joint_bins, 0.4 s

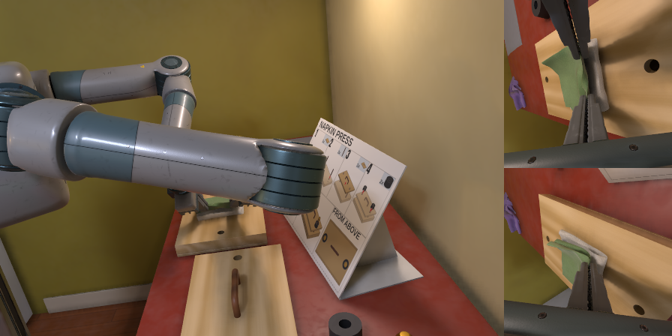R joints 72 46 -97 112 -87 35 -100, 530 -45 76, 3 72 -70, -39 -64 -67, 3. L joints 90 -11 -120 113 74 -105 94, 452 1 76, 44 51 -74, -38 -64 -67, 3. Torso joints 751. Base. Camera 77 -953 565, 47 81 -36, 83 -54 -14

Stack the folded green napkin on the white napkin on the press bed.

126 130 129 128 129 125 124 9 127 126 127 126 128 126 128 0 128 128 128 128
